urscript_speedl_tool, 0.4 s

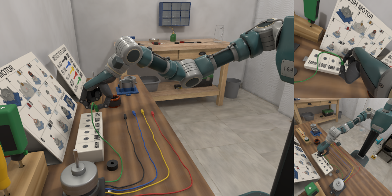R -171 290 595, -4 99 -11, -100 -4 1, 1, tips 18 36 106, 19 58 108, 6 44 63, -10 43 56, -22 42 51. Base. Camera 1222, 0 38 92, 100 1 0

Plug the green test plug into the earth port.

speedl(in_tool([0.166, 0.022, 0.050, 0.01, 0.70, 0.12]), a=5)
rq_move(255)
set_thumb([0.003, 0.013, -0.008])
set_index([0.003, -0.012, -0.008])
set_middle([0.000, 0.002, 0.000])
set_ring([0.000, 0.000, 0.000])
set_little([0.000, 0.000, 0.000])
set_base([0.000, 0.000, 0.000])
